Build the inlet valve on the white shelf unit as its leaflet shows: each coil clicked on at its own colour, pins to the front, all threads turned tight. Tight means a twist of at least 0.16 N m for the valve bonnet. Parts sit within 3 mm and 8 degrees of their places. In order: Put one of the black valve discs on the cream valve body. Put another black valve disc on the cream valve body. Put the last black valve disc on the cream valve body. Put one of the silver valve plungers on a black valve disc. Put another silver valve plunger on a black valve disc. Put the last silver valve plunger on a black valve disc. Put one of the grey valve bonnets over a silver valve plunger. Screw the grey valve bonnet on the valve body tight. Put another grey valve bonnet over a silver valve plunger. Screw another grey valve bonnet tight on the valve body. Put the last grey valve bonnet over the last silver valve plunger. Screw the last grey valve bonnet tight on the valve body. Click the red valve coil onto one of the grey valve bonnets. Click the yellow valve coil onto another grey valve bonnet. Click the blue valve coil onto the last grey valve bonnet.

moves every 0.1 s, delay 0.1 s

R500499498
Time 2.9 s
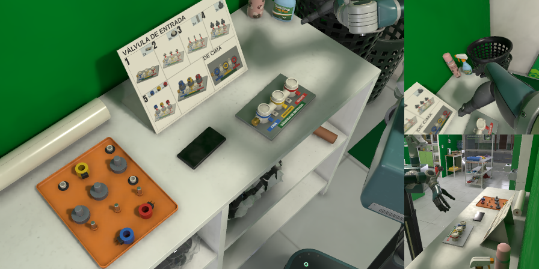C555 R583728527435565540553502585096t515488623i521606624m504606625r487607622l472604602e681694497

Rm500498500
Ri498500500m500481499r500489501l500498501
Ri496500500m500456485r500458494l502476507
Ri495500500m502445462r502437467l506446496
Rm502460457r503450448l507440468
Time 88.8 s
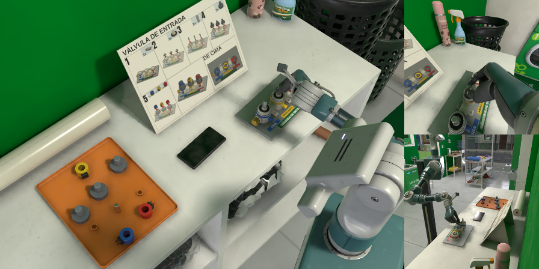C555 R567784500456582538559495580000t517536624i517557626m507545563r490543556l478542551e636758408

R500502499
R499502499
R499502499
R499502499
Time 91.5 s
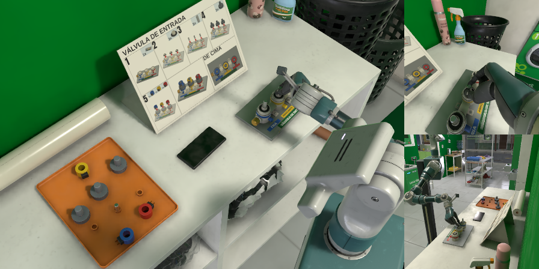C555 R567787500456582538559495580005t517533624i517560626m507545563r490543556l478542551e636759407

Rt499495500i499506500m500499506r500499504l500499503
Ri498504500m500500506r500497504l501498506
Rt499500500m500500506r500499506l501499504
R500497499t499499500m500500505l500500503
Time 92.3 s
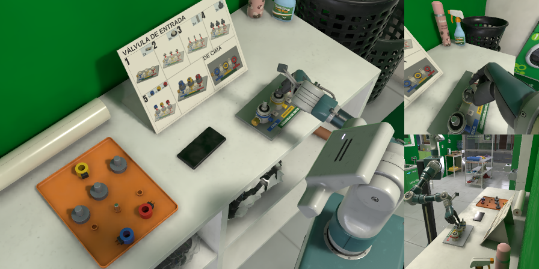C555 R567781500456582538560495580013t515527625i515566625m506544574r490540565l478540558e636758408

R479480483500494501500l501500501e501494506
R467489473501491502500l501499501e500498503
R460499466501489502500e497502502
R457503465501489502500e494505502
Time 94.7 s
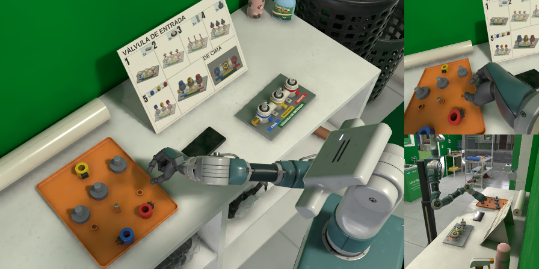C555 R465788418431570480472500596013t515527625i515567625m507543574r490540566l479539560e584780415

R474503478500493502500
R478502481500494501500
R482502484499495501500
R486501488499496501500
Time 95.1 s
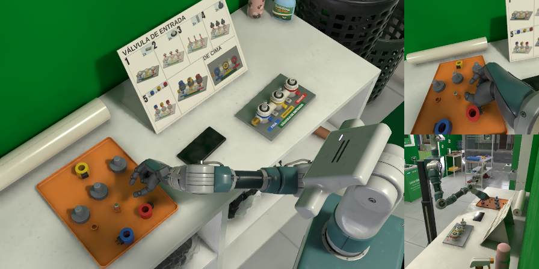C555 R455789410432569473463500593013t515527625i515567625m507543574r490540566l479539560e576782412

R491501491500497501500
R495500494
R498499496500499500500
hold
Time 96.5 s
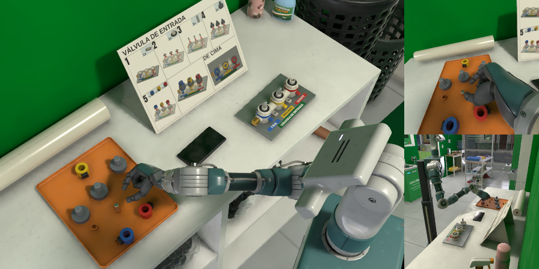C555 R453790408433568471460500592013t515527625i515567625m507543574r490540566l479539560e573782411

R490513494e493502496
R487516493e491502494
R487517493e491503492
R489515494e493503492
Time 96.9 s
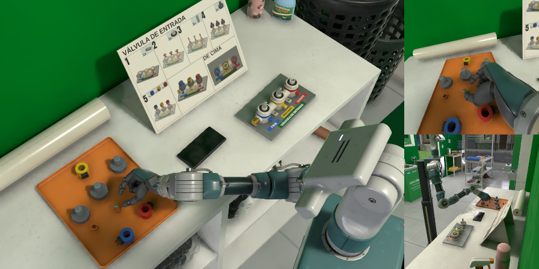C555 R448796406433568471460500592013t515527625i515567625m507543574r490540566l479539560e570784408

R493513495e495502494
R495510497
R497508498
R498505498
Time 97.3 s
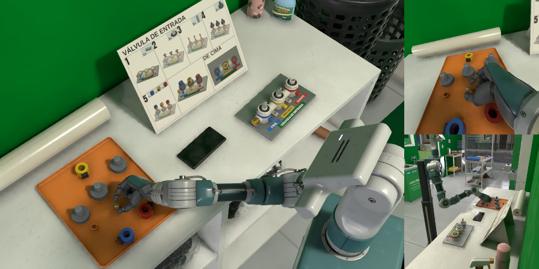C555 R445801404433568471460500592013t515527625i515567625m507543574r490540566l479539560e568784406

R499502498
hold
hold
R501500499
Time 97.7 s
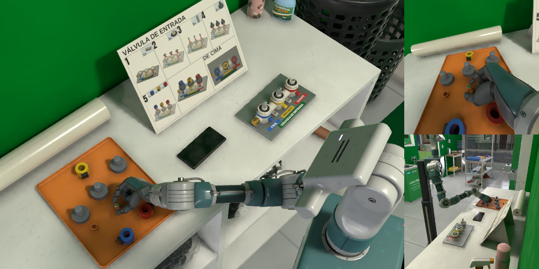C555 R444802404433568471460500592013t515527625i515567625m507543574r490540566l479539560e568785406

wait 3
Rt500505500i500496500
hold
Rt500505500i500496500
Rt499505500i500496500
Rt499505500i500496500
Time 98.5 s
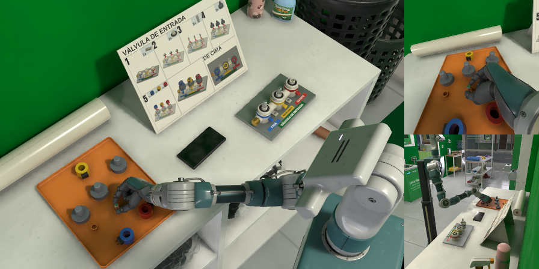C555 R444802404433568471460500592006t515532625i515563625m507543574r490540566l479539560e568785406

Rt500505500i501495500
Rt500505500i500495500
Rt500504499i500497499
Rt501509497i501492497m500500498r500500498l500500498
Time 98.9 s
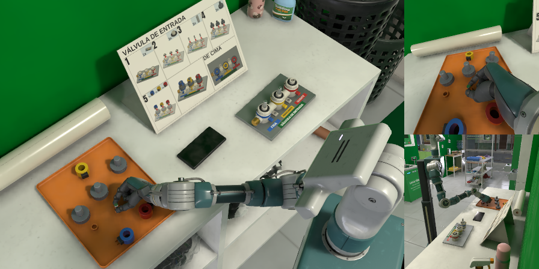C555 R444802404433568471460500592001t515536625i515559626m507543574r490540566l479539560e568785406

Rt501514494i502487494m500500497r500500497
R500497498i502487495m500500497l501500497
R500492498t501515495i502486495m500500497r500500497
R502483499t502515495m500500497r500500497l501501497
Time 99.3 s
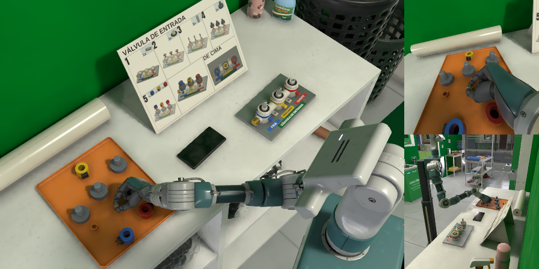C555 R444802404433568471460500592000t515537624i516558625m507544571r491540563l479539557e568784406

R504475501500501500500m500500497
R512474508500503500500m500500497r499500497l500500498
R524478517500507500500m500500497l500500498e515497510
R536485525500510500500m500500497r500501497l500500498e527497510
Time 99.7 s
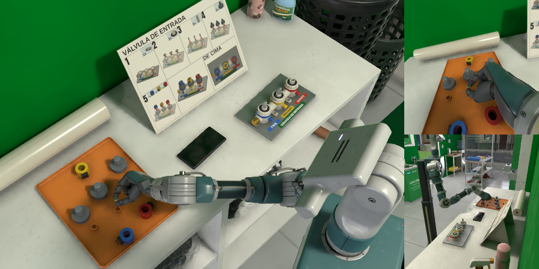C555 R447792407432568473463500593000t515537624i516558625m507544568r490540560l479540554e570783409

R542489530500512500500e533498508
R544493532500513500500m500500497r500501498l500501498e535497506
R543494532500513500500e535496505
R543494532501513500500e535494504
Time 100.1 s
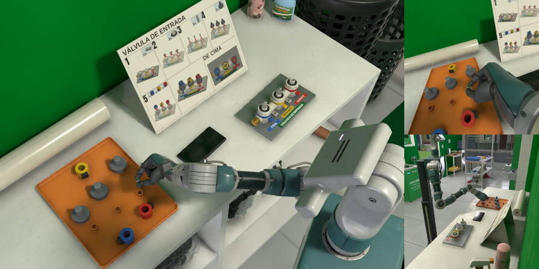C555 R464788420428568485480500598000t515537624i516558625m507544564r490541557l479540552e585782411

R544494532500513500500m500501499r499502499l500501499e535492504
R544494532500513500500e535491503
R544494532500513500500e533490502
R543494532500513499500e532489501
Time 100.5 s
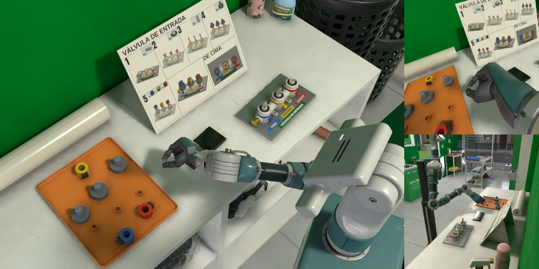C555 R482786435427568498498500600000t515537624i516558625m507545563r490543556l478542551e599779413

R543493532500513499500e531489500
R543493532501513500500e531488498
R543494532501513500500e530489497
R543493532500514500500e527488496
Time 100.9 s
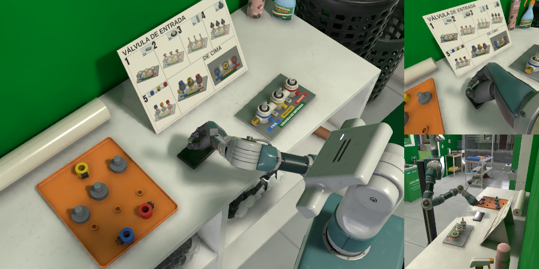C555 R500783449428568512516500599000t515537624i516558625m507545563r490543556l478542551e612774412

R543493532500514500500e525489494
R543494532500513500500e523490493
R542494532500513500500e521491492
R542493533500513500500e518492492
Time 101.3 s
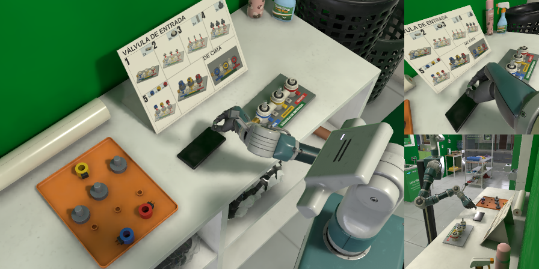C555 R518781464431568525534501594000t515537624i516558625m507545563r490543556l478542551e622770410

R542493533501513500500e516493492
R543494533501513499500e513494493
R543494533500514499500e511495494
R542493532500514500500e508495496
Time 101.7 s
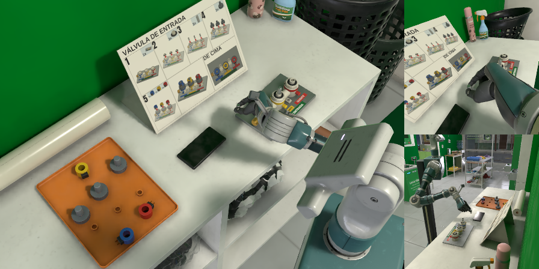C555 R536778479437568537551500586000t515537624i516558625m507545563r490543556l478542551e628767407

R542494532500514500500e507496497
R541493533500513500500e505496499
R542493534500513500500e503496501
R541493533501513500500e502496503
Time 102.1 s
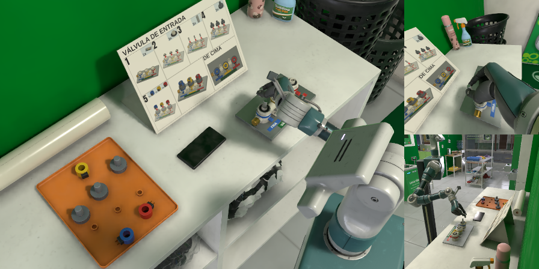C555 R554775493445568548566501575000t515537624i516558625m507545563r490543556l478542551e630765406

R540494531501513499500e501497505
R537494529501512499500e499497507
R533496526500511500500e498497507
R527502521500509500500e498499505
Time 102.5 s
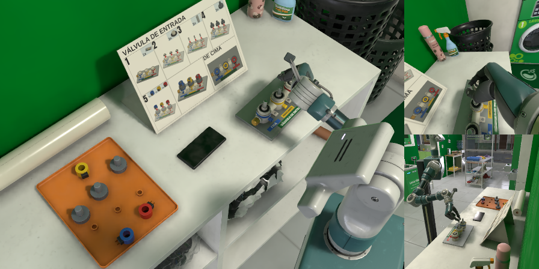C555 R571773507454568557578500562000t515537624i516558625m507545563r490543556l478542551e630764408

R520511516500507500500e497501502
R513517510
R507518505500503500500
R503516501
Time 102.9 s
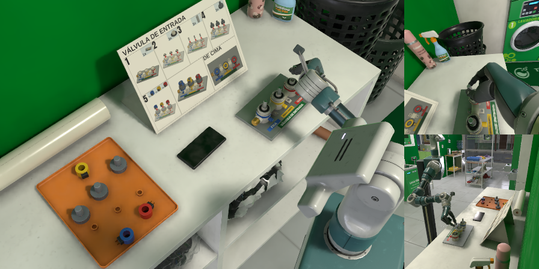C555 R579778513459568560583501556000t515537624i516558625m507545563r490543556l478542551e629765408

R500511499
R499507499
hold
R500500499
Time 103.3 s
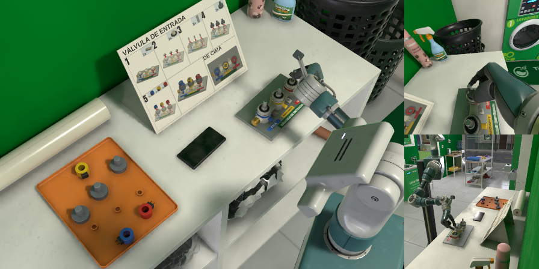C555 R579783514459568561584501555000t515537624i516558625m507545563r490543556l478542551e628767407

hold
hold
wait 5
R500500498501500500500
R499502498502500500500
